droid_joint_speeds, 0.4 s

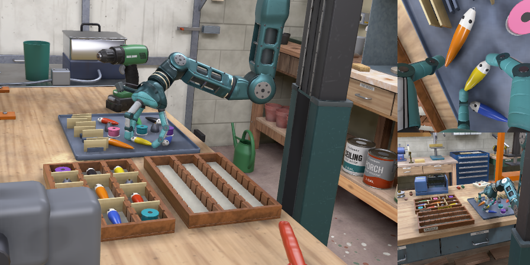R joints -2 -5 114 46 -63 131, 450 125 31, 28 30 -91, -62 -67 -40, 79, tips 0 -44 152, 43 25 152, -43 25 152. Torso joints 770. Base. Camera 538 1486 490, -18 -94 -30, -98 16 8

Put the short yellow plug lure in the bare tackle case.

[0.00, 0.03, 0.16, -0.06, -0.13, 0.14, 0.45, 0.000, -0.018, 0.002, 0.025, 0.016, 0.003, -0.026, 0.017, 0.003, 0.000, 0.000, 0.000, 0.000]
